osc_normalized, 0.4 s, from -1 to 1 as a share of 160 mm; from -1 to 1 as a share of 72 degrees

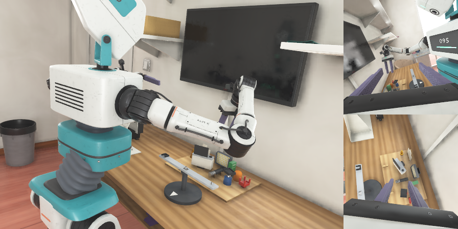R 495 -320 239, 18 33 -93, 83 -55 -3, 51. L 387 63 397, -16 -99 -7, -97 17 -20, 128. Base. Camera -539 -774 600, 78 57 -26, 60 -79 9

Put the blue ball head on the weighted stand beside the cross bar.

[0.001, -0.114, -0.175, -0.045, 0.100, -0.375, -0.14, 0.000, 0.000, 0.000, 0.000, 0.000, 0.000, -1.00, 0.000, 0.000, 0.000]
